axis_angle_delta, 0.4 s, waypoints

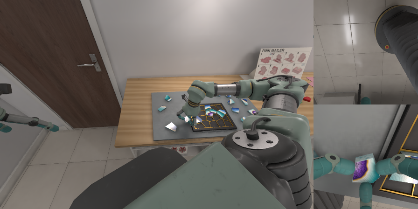R 321 -395 47, 0 0 -100, -65 -76 0, 29, tips 0 -24 132, 20 11 132, -19 11 132. L 395 220 316, 0 0 -100, 0 -100 0, 142, tips 0 82 147, 71 -41 147, -71 -41 147. Base. Head -31 48. Camera 93 -41 611, 57 -34 -75, -51 -86 0

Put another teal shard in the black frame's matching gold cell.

right position: -2.6 -6.5 1.0; rotation: 0.00 0.00 -1.00 51.1; gripper: 1.4; thumb: 0.0 0.6 -0.3; index: -0.9 -0.6 -0.5; middle: 0.8 -0.5 -0.4
left position: 0.0 0.0 0.0
base: 0.0 0.0 0.0
head: 0.1 0.0
